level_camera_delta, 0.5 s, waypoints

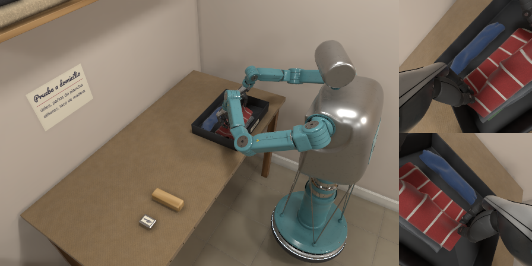R 207 1107 1435, 28 94 -19, -79 34 51, 0, tips 15 41 123, 22 53 125, 5 52 124. L 96 1110 1259, 28 94 -18, 79 -33 -51, 0, tips 16 -37 126, 22 -49 125, 4 -48 125. Base. Camera 2006, -4 68 74, 100 6 0

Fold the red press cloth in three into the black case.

R475525517494500490500t501508497i499492497m500499499 L475524517493500491500t501480493i499510497m500505497
